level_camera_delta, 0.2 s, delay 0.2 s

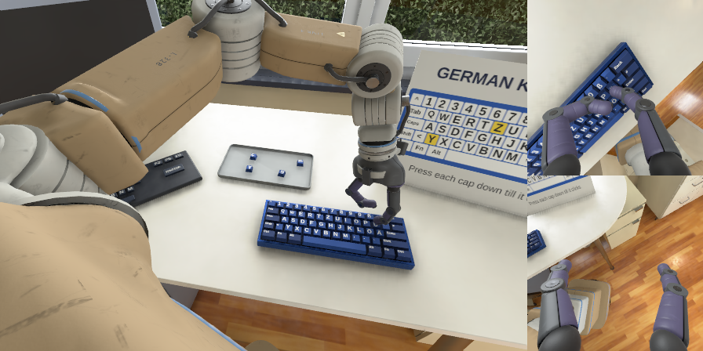R 474 199 -157, 34 79 51, 74 11 -66, 126, tips 0 -74 146, 0 74 147. L 228 429 295, 23 94 -26, 61 -35 -71, 0, tips 0 0 146, 0 -11 108. Base. Head 46 46. Camera 479, 0 72 69, 100 0 0

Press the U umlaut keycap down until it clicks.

R500500500500500500500 L497520499500500500500t500500500i500499501 B500500500
